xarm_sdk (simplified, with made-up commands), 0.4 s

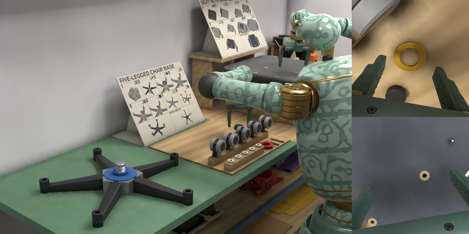R 477 -330 274, 18 -14 -97, -64 -77 0, 110. L 507 14 61, 0 0 -100, 75 66 0, 68. Base. Camera -674 1587 758, 67 -67 -32, -71 -70 0
right.set_servo_cartesian([476.8, -329.8, 273.6, -179.9, -13.2, -39.8])
right.set_gripper_position(850)
left.set_servo_cartesian([506.6, 13.9, 61.4, 179.9, 0.0, 131.6])
left.set_gripper_position(526)
base.move(0.0, 0.0, 0.0)

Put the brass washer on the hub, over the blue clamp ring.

right.set_servo_cartesian([477.0, -329.6, 273.5, -179.9, -13.2, -39.8])
left.set_servo_cartesian([508.6, 11.9, 26.8, 179.9, 0.1, 131.5])
base.move(0.0, -0.1, 0.0)
